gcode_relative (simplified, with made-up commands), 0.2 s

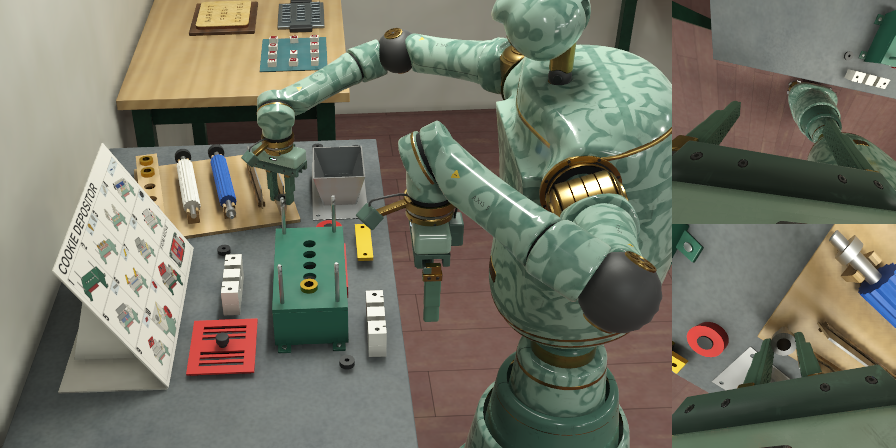R 559 -348 56, -1 1 -100, 88 -48 -1, 29. L 312 339 331, -1 0 -100, 0 -100 0, 110. Base. Camera 431 1360 1125, 1 -83 -56, -100 1 -2

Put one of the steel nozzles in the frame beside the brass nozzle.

T1 G91 G1 X0.0 Y0.0 Z0.0 A0.0 B0.0 C0.0 S19.9
